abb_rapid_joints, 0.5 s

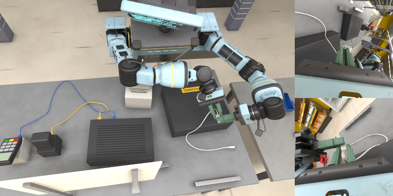R joints 137 -4 -90 83 -121 68 117, 577 185 245, 69 36 -63, -10 -81 -58, 18. L joints 114 39 -57 67 124 -92 -152, 601 186 248, -11 -81 -58, -8 -58 81, 8. Torso joints 342. Base. Camera 914 -218 1012, -51 11 -85, 12 99 5
T_ROB_R: MoveAbsJ [137.2,-4.4,-89.8,83.1,-121.3,67.6,117.4], vmax, fine, tool0;
T_ROB_R: g_MoveTo 17.9;
T_ROB_L: MoveAbsJ [114.1,38.6,-56.7,67.2,124.0,-91.9,-152.2], vmax, fine, tool0;
T_ROB_L: g_MoveTo 7.9;
Set_torso [342.4];
Set_base [0.0,0.0,0.0];

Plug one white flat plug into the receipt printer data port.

T_ROB_R: MoveAbsJ [137.1,-4.6,-89.8,82.7,-121.2,67.5,117.1], vmax, fine, tool0;
T_ROB_R: g_MoveTo 0.0;
T_ROB_L: MoveAbsJ [114.2,38.3,-56.8,67.0,124.2,-92.3,-152.4], vmax, fine, tool0;
T_ROB_L: g_MoveTo 27.8;
